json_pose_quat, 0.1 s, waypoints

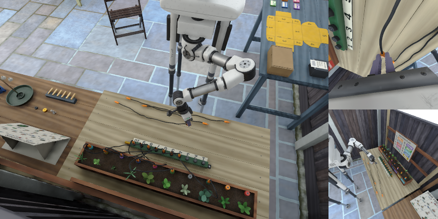R 615 86 99, 12 35 -93, -76 -57 -31, 12. Base. Camera 1146 114 1151, -48 -16 -86, -29 96 -2
{"arm": {"position": [0.615, 0.086, 0.099], "rotation": [0.188, -0.886, 0.423, 0.025], "gripper": 0.012}, "base": [0.000, 0.000, 0.000]}

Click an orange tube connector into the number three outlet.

{"arm": {"position": [0.654, 0.097, 0.109], "rotation": [0.140, -0.933, 0.323, -0.079], "gripper": 0.000}, "base": [0.001, 0.000, -0.001]}
